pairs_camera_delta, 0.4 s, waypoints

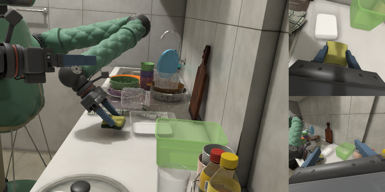R -150 -78 596, 78 -7 63, 63 7 -77, 110. L -107 79 929, 67 73 12, -15 29 -94, 58. Camera 423, 7 -95 -31

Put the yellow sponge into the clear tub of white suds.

R: position x=-1 y=+0 z=+0 rotation rx=-0.1 ry=+0.0 rz=-0.1 | L: position x=+69 y=-45 z=-13 rotation rx=+0.3 ry=-7.2 rz=-1.1 grip=-1
